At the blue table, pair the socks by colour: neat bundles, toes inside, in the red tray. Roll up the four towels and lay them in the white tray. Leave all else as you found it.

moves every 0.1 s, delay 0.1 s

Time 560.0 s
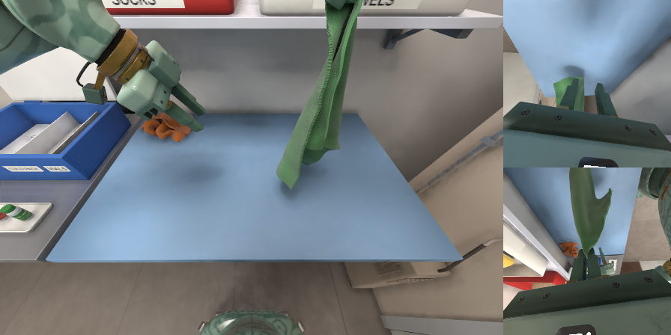C550 R527513322462591515501517401005e599503285 L476557326550584522499475597032e388534283 E500550

hold
hold
hold
hold
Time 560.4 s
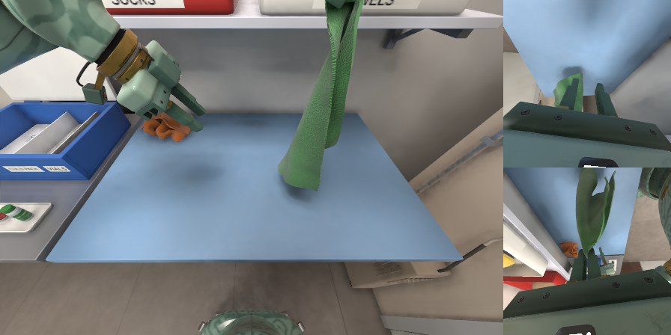C550 R527512322463591516501517401005e599503285 L476557326550584522499476597032e388534283 E500550

hold
hold
hold
hold
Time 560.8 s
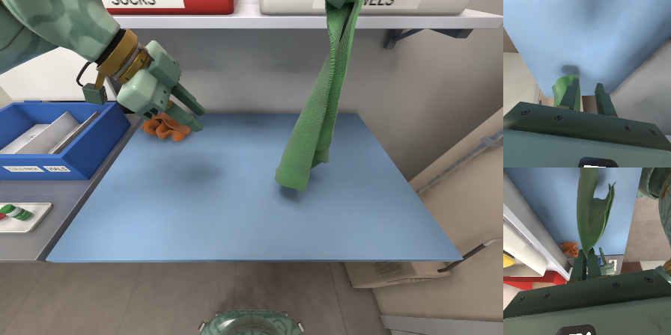C550 R527512322463591516501517401005e599503285 L476557326550584522499476597032e388533283 E500550

hold
hold
hold
hold
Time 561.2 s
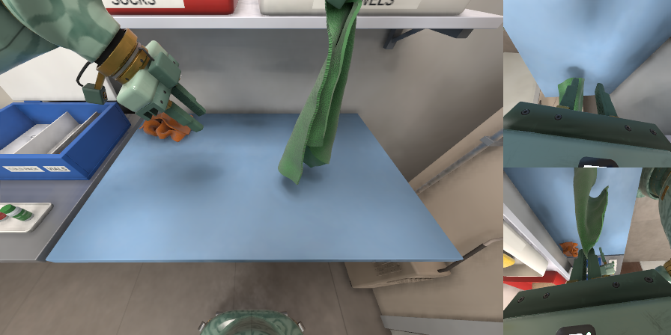C550 R527512322463591516501517401005e599503285 L476557326550584522499476597032e388534283 E500550

hold
hold
L500500499499500500500
L502500497498500499500
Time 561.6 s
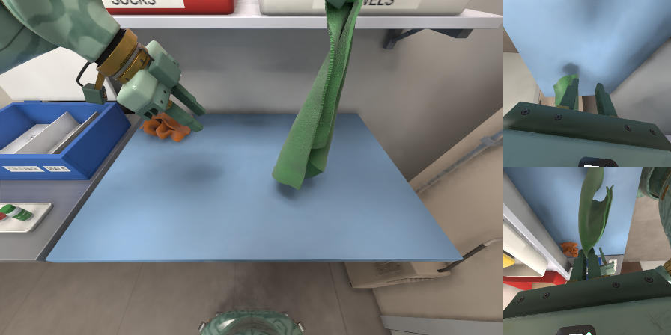C550 R527512322463591516501517401005e599503285 L476557326550584522499476597032e388534283 E500550

L504499493496499497500
L506498490493497494500e498501498
L508498487490496492500e497500497
L510497483487495490500e498503498
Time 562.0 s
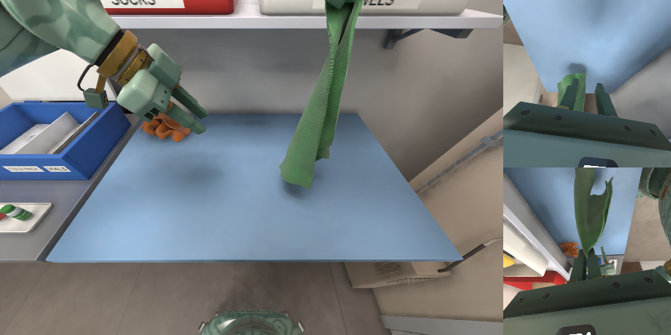C550 R527512322463591516501517401005e599503285 L478557323554582517495484599032e388534283 E500550

L512495480483494489500e497504498
L514493478480493487500e497504497
L515490476477492486500e496503496
L515486475473491485500e497505497
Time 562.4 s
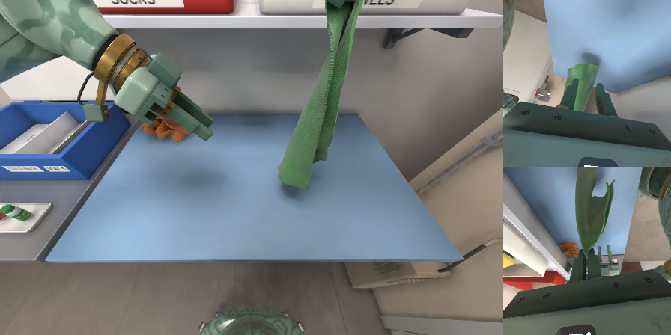C550 R527512322463591516501517401005e599503285 L483555315567574502485511598032e386535282 E500550

L515482475469490484500e495507496
L514477475465489484500e495507495
R500499499 L513472476462488484500e494507494
L512468479458488484500e494507494
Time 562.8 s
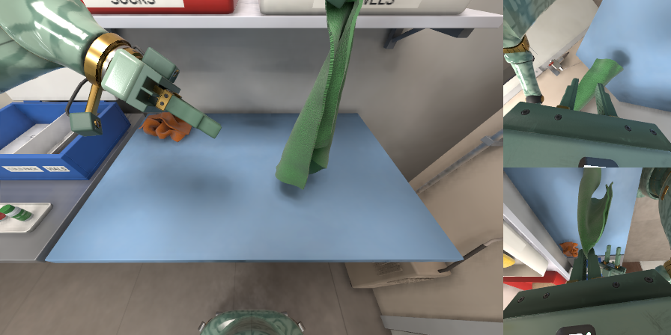C550 R527512322463591516501517401005e599503285 L490546304583554484478558578032e384537280 E500550

L510465484454488484500e494508494
L506461490450488485500e494508493
L503459496446489486500e494509493
L499460503443490486500e494507492
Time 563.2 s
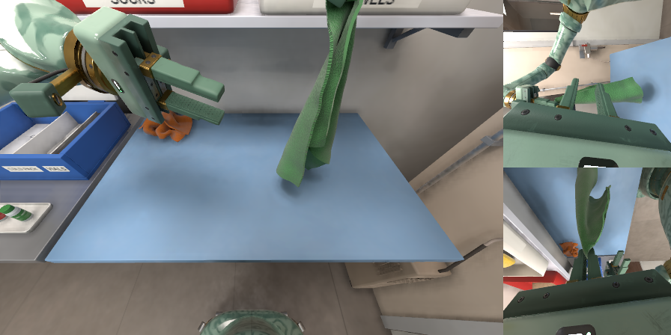C550 R527512322463591516501517401005e599503285 L493531299595518475486597519032e382540277 E500550

L496463511441492487500e494506492
L493466519439493487500
L490471525437494487500
L487478531435496487500
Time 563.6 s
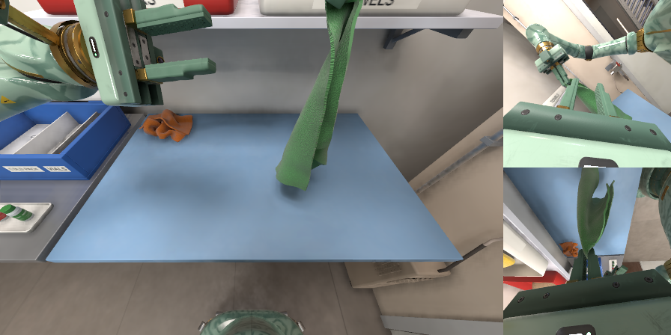C550 R527512322463591516501517401005e599503285 L491516305598482488506577436032e379542274 E500550

L485487535434498487500
L484496537435500487500
L484505537435501486500
L484514535435501486500
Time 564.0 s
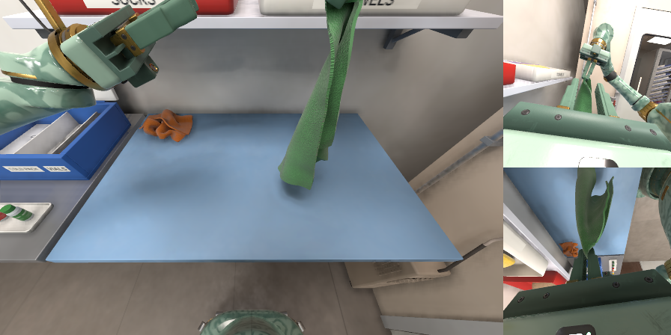C550 R527512322463591516501517401005e599503285 L486512318593466514515502401032e377545270 E500550

L485522531436502486500
L487528525439502485500
L489533520441502485500
L490536514443503486500
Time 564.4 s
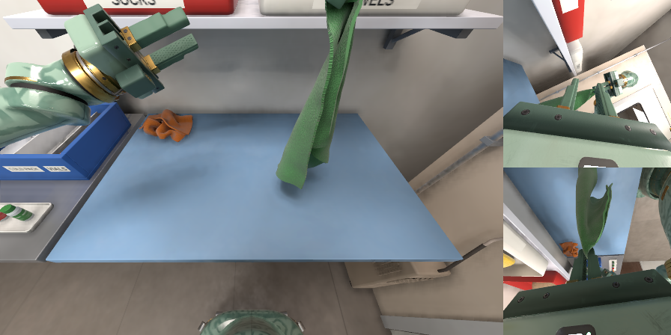C550 R527512322463591516501517401005e599503285 L479523332586476544501414450032e374547266 E500550

L492537507445503486500e496500491
L494535501448502487500e496505492
L496535496451502488500e497505493
L497532492455502489500
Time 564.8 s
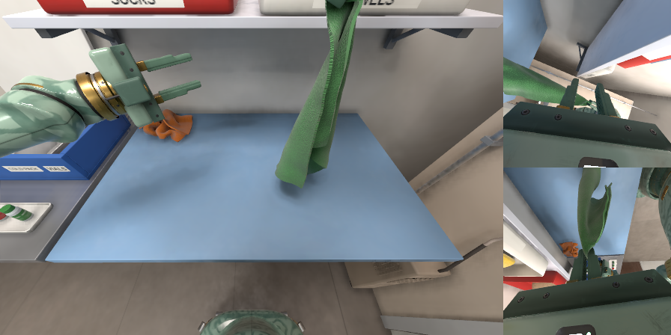C550 R527512322463591516501517401005e599503285 L476536334585495553483403518032e373548263 E500550

L499528488459502490500
L500524486463502491500
L500521486466501492500
L501518486470501493500
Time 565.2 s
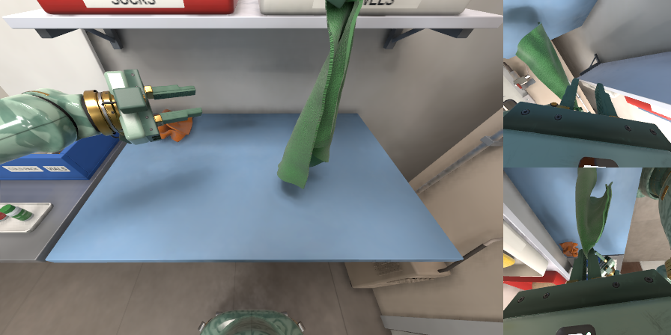C550 R527512322463591516501517401005e599503285 L476550329587515547470440574032e371549260 E500550

L501514486475501495500
L501510488480501496500
L501507490485501497500
L501505493489501497500
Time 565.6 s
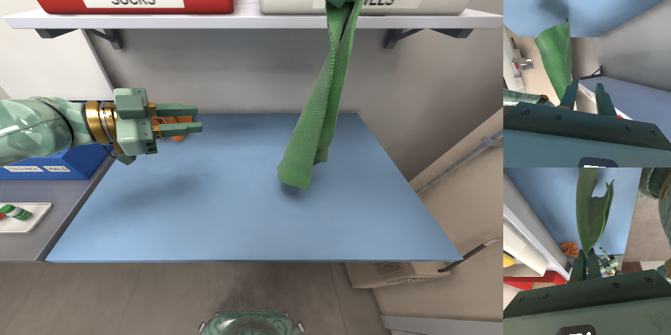C550 R527512322463591516501517401005e599503285 L476555324589523540467472590032e370548258 E500550

L500503495494501498500
hold
hold
L501499500500500501500
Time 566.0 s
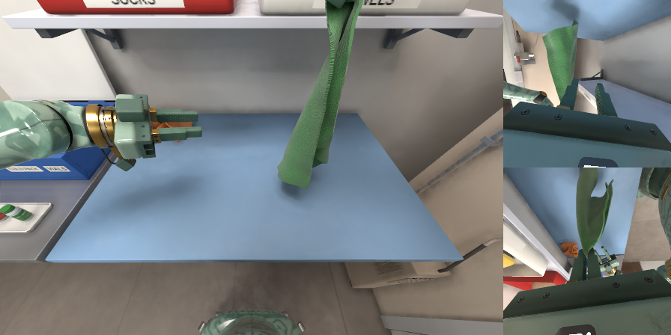C550 R527512322463591516501517401005e599503285 L476557322590524537467480592032e370548257 E500550

hold
L500499499500500500500
hold
hold
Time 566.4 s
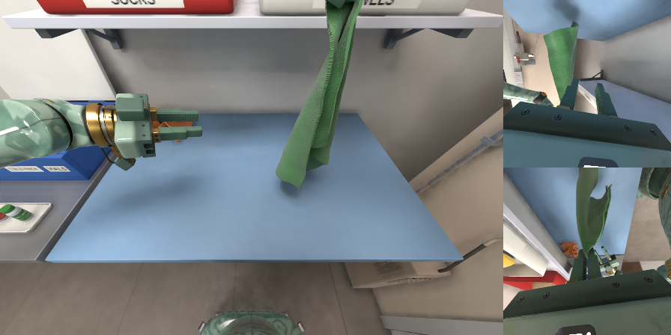C550 R527512322463591516501517401005e599503285 L476557322590524537467480592032e370548257 E500550

hold
hold
hold
hold
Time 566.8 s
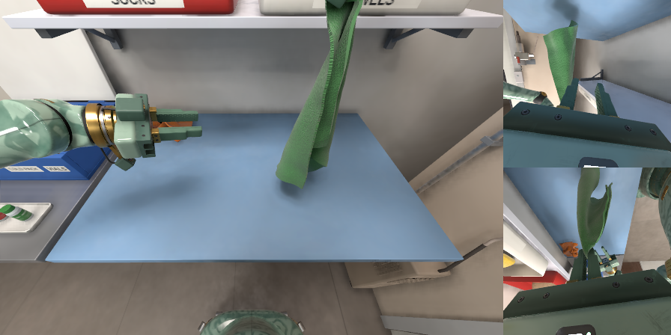C550 R527512322463591516501517401005e599503285 L476557322590524537467480592032e370548257 E500550

hold
hold
hold
hold
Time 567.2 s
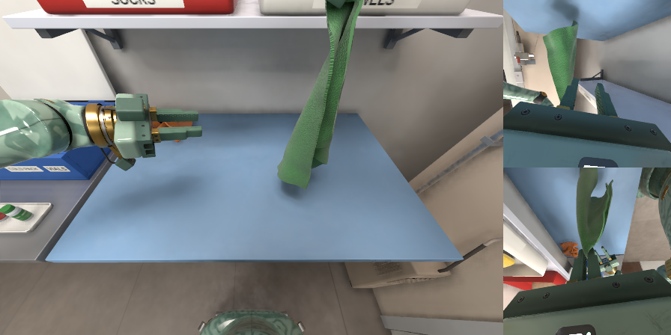C550 R527512322463591516501517401005e599503285 L476557322590524537467480592032e370548257 E500550

hold
hold
hold
hold
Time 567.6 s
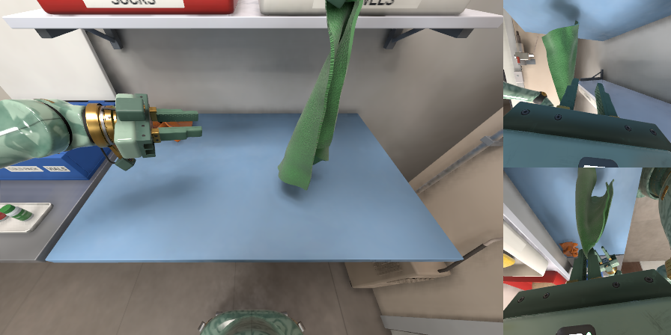C550 R527512322463591516501517401005e599503285 L476557322590524537467480592032e370548257 E500550

hold
hold
hold
hold
hold
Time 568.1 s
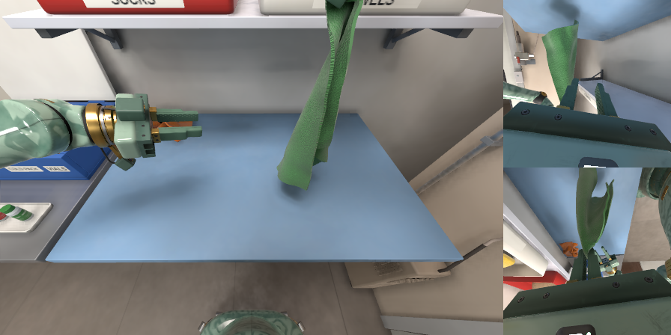C550 R527512322463591516501517401005e599503285 L476557322590524537467480592032e370548257 E500550

hold
hold
hold
hold
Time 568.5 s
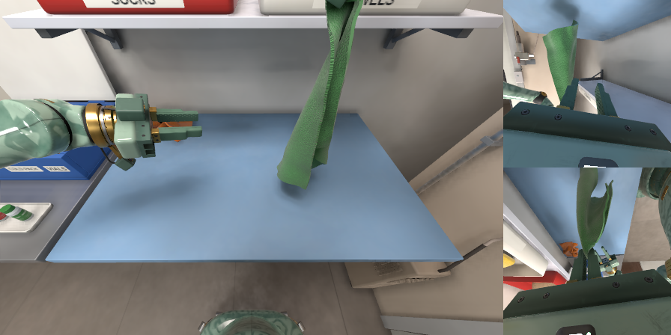C550 R527512322463591516501517401005e599503285 L476557322590524537467480592032e370548257 E500550

hold
hold
hold
hold
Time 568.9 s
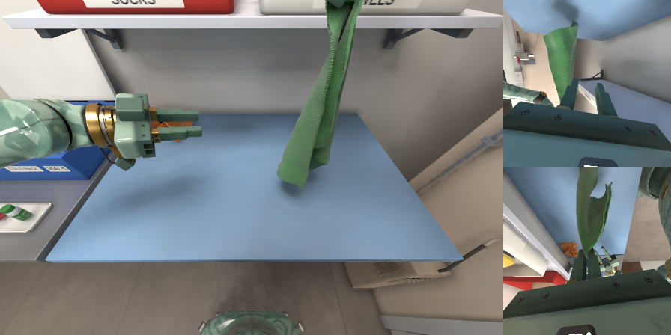C550 R527512322463591516501517401005e599503285 L476557322590524537467480592032e370548257 E500550

hold
hold
hold
R500499499497507501500
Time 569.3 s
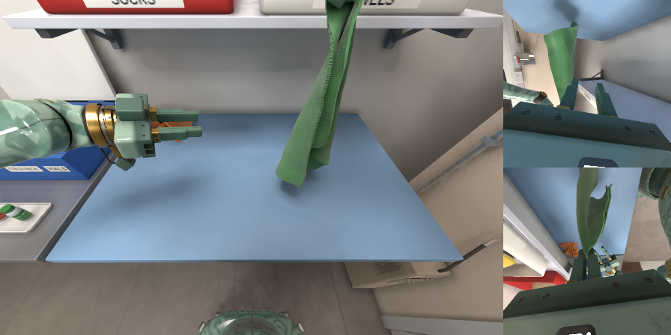C550 R527512322463591516501517401005e599503285 L476557322590524537467480592032e370548257 E500550

R500499499493515502500
R500499499491521503500
R500499499490525504500
R500499499488528504500
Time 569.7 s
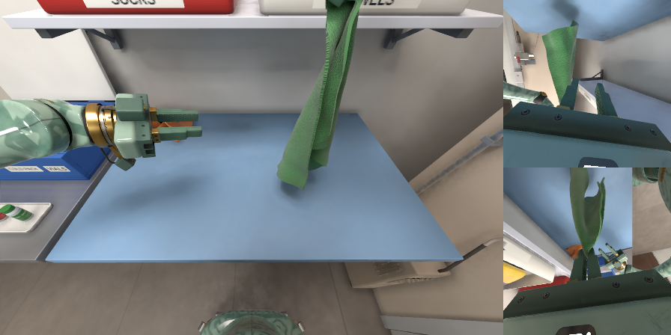C550 R527512322463592515477507403005e599503285 L476557322590524537467480592032e370548257 E500550

R500499499487531504500
R500499499487533504500 L500500500
R500499498486534505500
R501499498486536505500
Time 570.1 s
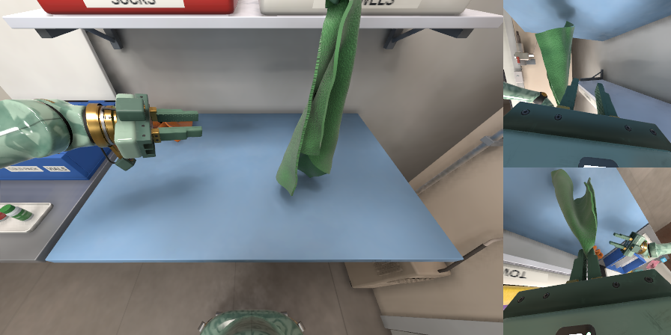C550 R527512321465592515436488424005e598503285 L476557322590524537467480592032e370548257 E500550

R501499499485538505500
R500499499485538505500
R499499499485538505500
R500499498485538504500
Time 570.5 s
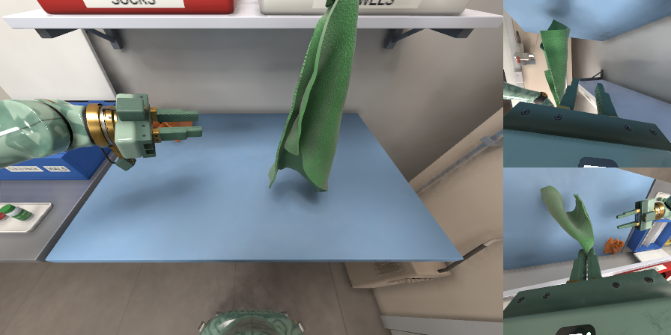C550 R527512321466593514410472466005e597503286 L476557322590524537467480592032e370548257 E500550

R500499498486538504500
R500499498487537504500
R500499499487536504500
R500499499487535504500
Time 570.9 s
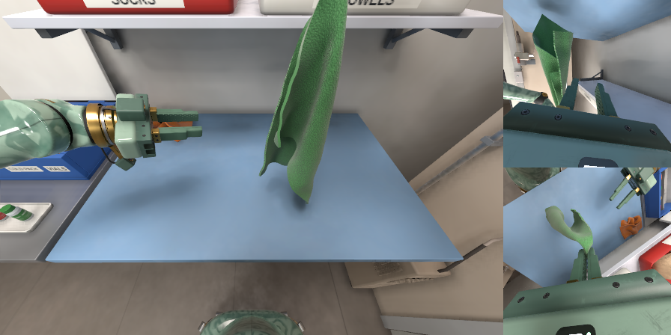C550 R527511321468594513411465531005e596503287 L476557322590524537467480592032e370548257 E500550

R500499499488533504500
R500498499489530503500
R500498498490527503500
R500499498492524503500
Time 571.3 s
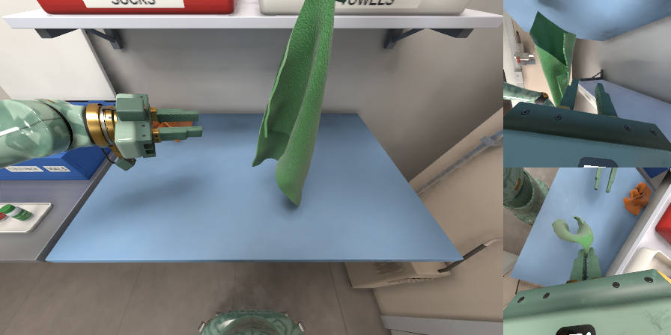C550 R527511321469594512434470569005e594503288 L476557322590524537467480592032e370548257 E500550

R500500499494520502500e498505504
R500500499496512501500 Le500504500
hold
hold
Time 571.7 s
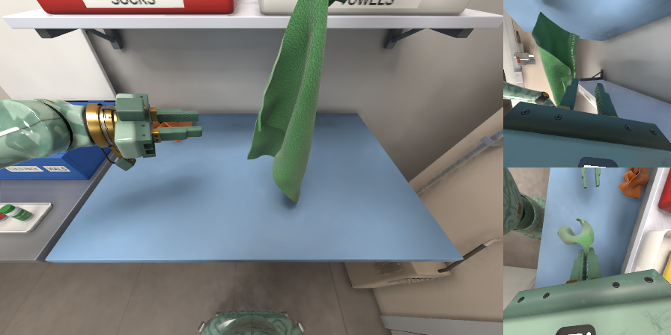C550 R527511320470595512458475587005e593504289 L476557322590524537467480592032e370549257 E500550

hold
hold
hold
hold
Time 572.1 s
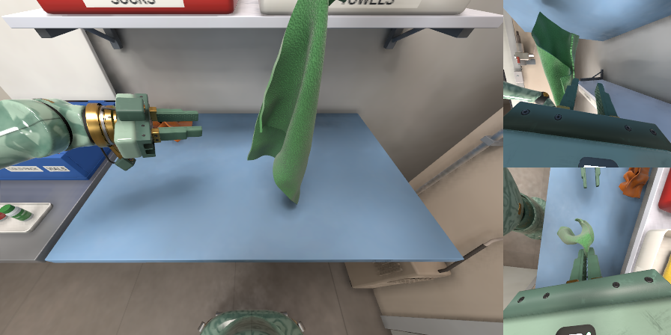C550 R527511320470595512457475587005e593504289 L476557322590524537467480592032e370549257 E500550

hold
hold
hold
hold
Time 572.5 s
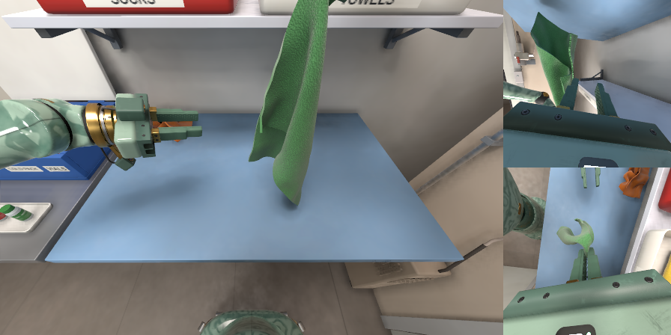C550 R527511320470595512457475587005e593504289 L476557322590524537467480592032e370549257 E500550

hold
hold
hold
hold
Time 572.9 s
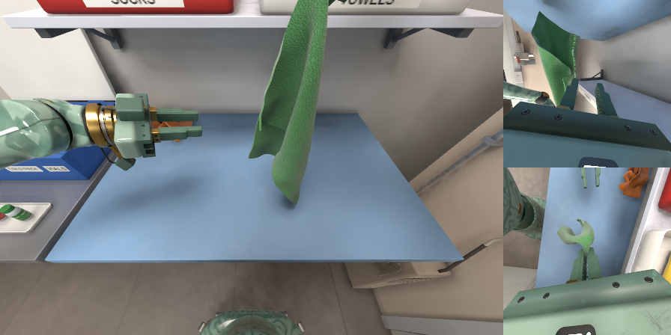C550 R527511320470595512457475587005e593504289 L476557322590524537467480592032e370549257 E500550

hold
R500499499498506501500
R500499498496513502500
R500499497494517502500
R500499497493519503500
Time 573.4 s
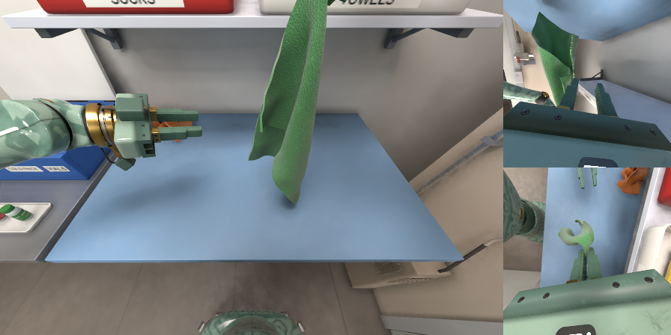C550 R527511320470595512466477591005e593504289 L476557322590524537467480592032e370549257 E500550

R500499496493522503500
R501500496493523503500
R500500497493522503500
R500499497493521503500
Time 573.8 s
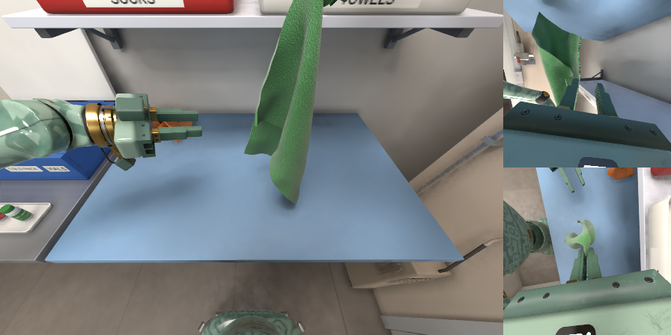C550 R527511319470595512496486599004e593505290 L476557322590524537467480592032e370549257 E500550

R500499497494518502500
R500499497495514502500
R500499498497508501500
hold
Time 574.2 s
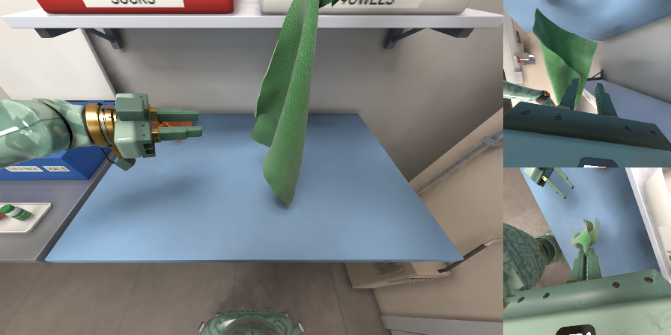C550 R527511318470595512523495597004e593506290 L476557322590524537467480592032e370549257 E500550

hold
hold
hold
hold
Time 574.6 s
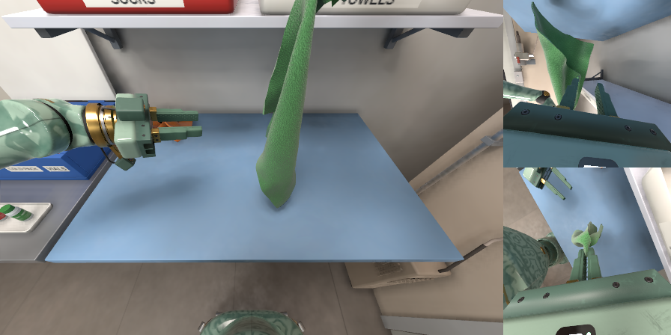C550 R527511318470595512525496597004e593506290 L476557322590524537467480592032e370549257 E500550

hold
hold
hold
hold
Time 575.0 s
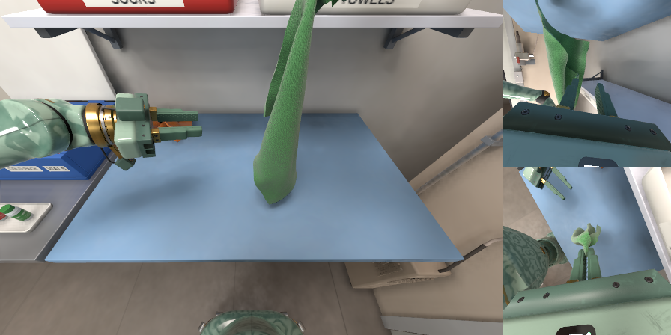C550 R527511318470595512525496597004e593506290 L476557322590524537467480592032e370549257 E500550

hold
hold
hold
hold
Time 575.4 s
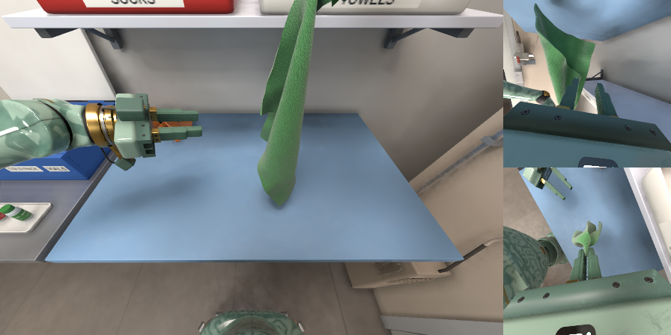C550 R527511318470595512525496597004e593506290 L476557322590524537467480592032e370549257 E500550

hold
hold
hold
hold
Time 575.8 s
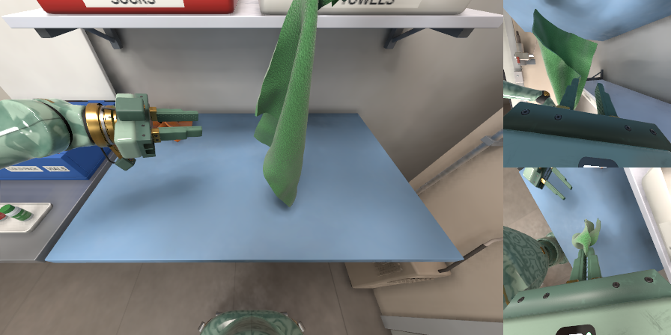C550 R527511318470595512525496597004e593506290 L476557322590524537467480592032e370549257 E500550

hold
hold
hold
hold
